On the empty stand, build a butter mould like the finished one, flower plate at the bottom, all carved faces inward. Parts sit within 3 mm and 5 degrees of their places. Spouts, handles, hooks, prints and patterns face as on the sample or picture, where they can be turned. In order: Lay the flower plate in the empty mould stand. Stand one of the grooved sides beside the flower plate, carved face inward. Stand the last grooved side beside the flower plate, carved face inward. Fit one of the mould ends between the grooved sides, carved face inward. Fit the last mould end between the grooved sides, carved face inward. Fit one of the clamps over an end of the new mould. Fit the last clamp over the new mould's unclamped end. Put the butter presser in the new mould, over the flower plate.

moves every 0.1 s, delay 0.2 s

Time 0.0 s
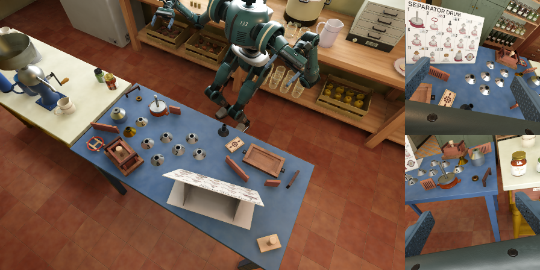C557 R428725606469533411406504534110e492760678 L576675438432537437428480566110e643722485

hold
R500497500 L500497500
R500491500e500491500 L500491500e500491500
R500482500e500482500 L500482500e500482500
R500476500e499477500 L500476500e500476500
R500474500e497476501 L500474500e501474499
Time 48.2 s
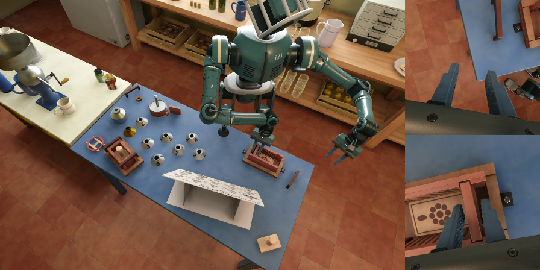C557 R569772400479592465413499550024e505713419 L647745373467592478444500583037e692711454

R497452499500500499513e495458490 L462494503500504501500
R493447497e493446491 L455498504500504500500
R489447496500499500500e489444495 L453499504500504500500
R483449496e483449500 L453500505500504500500e491505489
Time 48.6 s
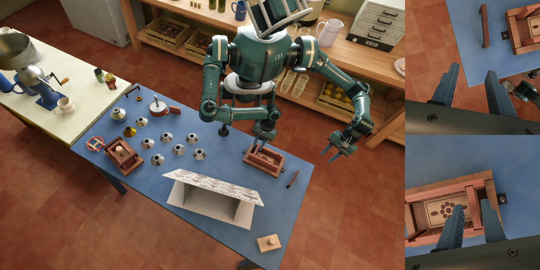C557 R568758400480592465413500550024e503704416 L637741374465591479447500585037e690711450

R479451495501499500500e478454505 L453500505500504501500e481509481
R475453493501499500500e473457510 L453499504500503501500
R471456492500498500500 L452501504500503500500
R466459490500498500500 L453500504500504500500
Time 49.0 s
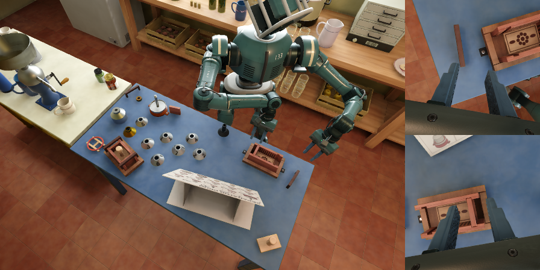C557 R561736398481592465413500549037e496681416 L617740376464591480452500588037e682714443

R462463489500498500500 L453499504500504501500
R459467488500498500500 L453500504500504501500
R456471488500498500500 L454500504500504501500
R454476488500497501500 L454499505500504501500
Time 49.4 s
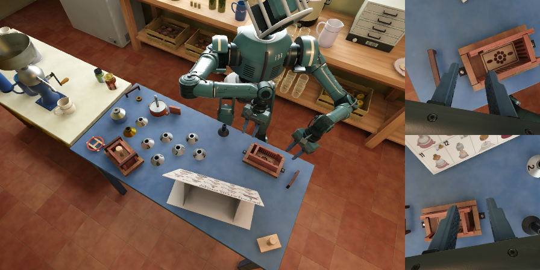C557 R545716393482592465411500545037e478670425 L593740379462591483457499590037e668717432

R452480487500497501500 L453499505499503501500
R450486486500498500500 L453500504499503500500
R448491485499498500500e467503529 L453500504500504500500
R448496485499497500500e470505529 L453500504500504501500
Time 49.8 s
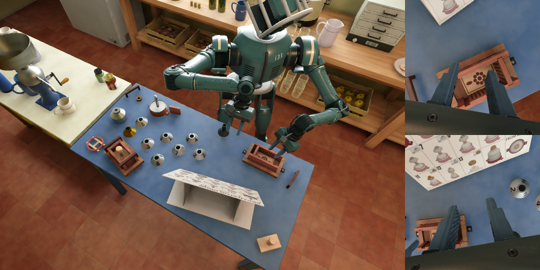C557 R525706388483592464409500542037e463670435 L573740381461591484462500593037e654717424

R448498486500497500500 L453499504500504501500
R448500486500497501500 L454500505500504501500
R447501485500497501500 L453502504499503501500
R448501486499497500500 L454507504499503501500
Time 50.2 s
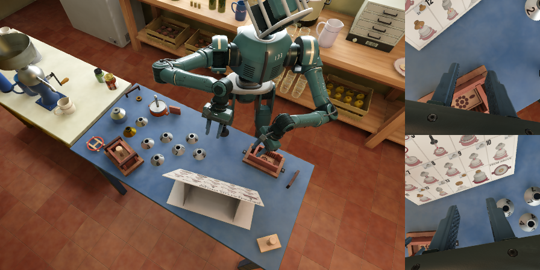C557 R502705381485592464408500538037e451673447 L553740383459591487468499595037e638716420

R448500486499497500500 L456511504499504501500
R447500486 L458518504500504501500
R448501486500497501500 L462525504500503501500
R449501486500497501500 L469532503
